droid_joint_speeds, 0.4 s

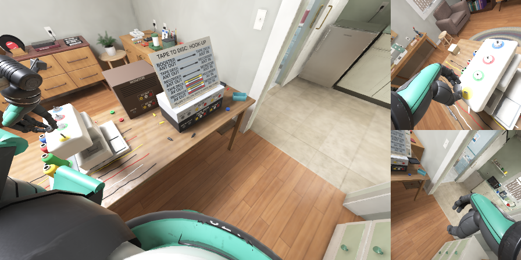R joints 93 113 -47 128 103 -80 20, 314 -398 544, 14 -1 -99, 99 0 14, 44, tips 16 17 125, 24 76 125, 6 76 125, -10 40 66, -21 39 59. L joints 93 120 -93 118 56 -103 119, 198 628 302, 6 1 -100, 54 -84 2, 18, tips 14 -30 124, 23 -61 125, 6 -64 125, -10 -43 56, -22 -41 51. Torso joints 332. Base. Head 20 48. Camera 93 27 644, 59 23 -77, 34 -94 -2

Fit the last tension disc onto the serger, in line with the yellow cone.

[0.00, 0.00, 0.00, 0.00, -0.01, 0.00, 0.00, 0.54, 0.000, 0.000, 0.000, 0.000, 0.000, 0.000, 0.000, 0.000, 0.000, 0.000, 0.000, 0.000, 0.000, 0.000, 0.000, -0.01, -0.04, -0.02, 0.00, 0.00, 0.00, 0.04, 0.97, 0.000, 0.000, 0.000, 0.000, 0.000, 0.000, 0.000, 0.000, 0.000, 0.000, 0.000, 0.000, 0.000, 0.000, 0.000, 0.001, 0.000, 0.000, 0.000, 0.00, 0.00]
